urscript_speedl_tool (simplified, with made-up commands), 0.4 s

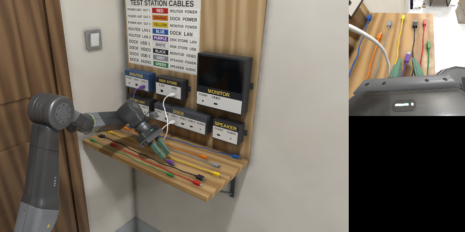R -37 587 1056, 63 70 -33, -46 0 -89, 29. Base. Camera 1426, 0 37 93, 100 0 0

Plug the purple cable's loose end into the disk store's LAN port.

speedl(in_tool([0.001, 0.002, 0.014, 0.00, 0.00, 0.00]), a=5)
rq_move(188)
set_base([0.000, 0.000, 0.000])
